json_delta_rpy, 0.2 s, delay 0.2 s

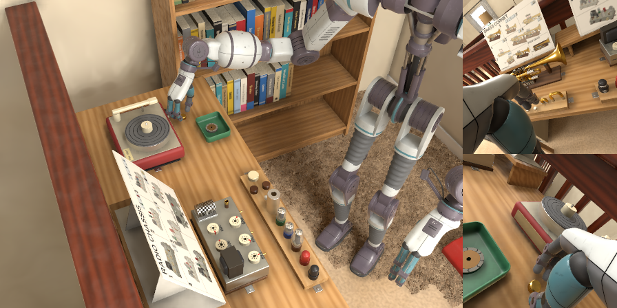R 454 -633 32, 1 -1 -100, 100 8 1, 31, tips 22 32 153, 34 85 154, 9 82 154. L 555 356 213, 0 0 -100, -100 0 0, 119, tips 21 14 152, 30 -130 154, 6 -130 154. Base. Camera 1369 478 1404, -48 -45 -75, -68 73 0

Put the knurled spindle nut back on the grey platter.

{"right": {"position": {"x": 0.0, "y": -0.5, "z": -0.5}, "grip": 0.25, "thumb": {"thumb_x": -1.4, "thumb_y": -17.0, "thumb_z": 3.7}, "index": {"index_x": 1.4, "index_y": 6.5, "index_z": 1.5}, "middle": {"middle_x": 0.0, "middle_y": 9.0, "middle_z": 2.4}}}
